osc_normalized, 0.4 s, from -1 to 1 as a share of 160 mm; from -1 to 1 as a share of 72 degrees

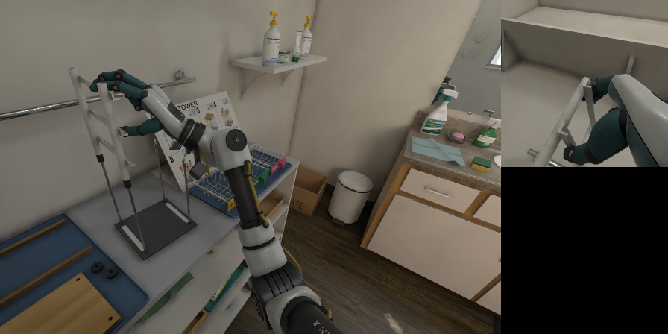R 639 -68 396, 50 86 -7, -2 9 100, 72, tips 16 3 125, 24 88 125, 7 92 126, -10 43 56, -22 42 51. Base. Head -33 26. Camera 143 -53 563, 68 -49 -54, -54 -84 8

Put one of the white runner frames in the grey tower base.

[-0.004, 0.000, -0.055, 0.000, 0.000, 0.000, -0.19, 0.000, 0.000, 0.000, 0.000, 0.000, 0.000, 0.000, 0.000, 0.000, 0.000, 0.000, 0.000, 0.000, 0.000, 0.000, 0.000, 0.000, 0.000, 0.000, 0.000]
